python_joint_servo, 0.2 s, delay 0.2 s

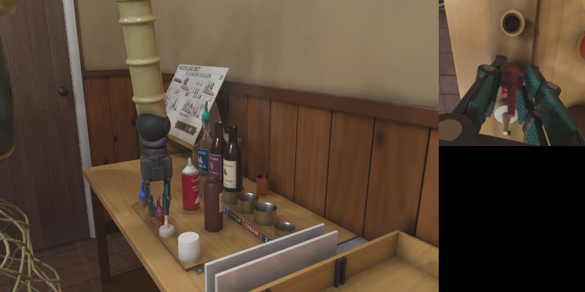R joints 130 21 -4 124 -70 -10 -32, 557 -354 60, 0 0 -100, 99 -13 0, 25. Torso joints 712. Camera 364 -1266 481, 37 89 -26, 92 -39 -1
arm.servo_j([2.263, 0.358, -0.077, 2.158, -1.213, -0.177, -0.565])
arm.gripper.move(0.025)
torso.move(0.712)

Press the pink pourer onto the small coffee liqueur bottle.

arm.servo_j([2.286, 0.377, -0.071, 2.169, -1.223, -0.200, -0.566])
arm.gripper.move(0.000)
torso.move(0.713)
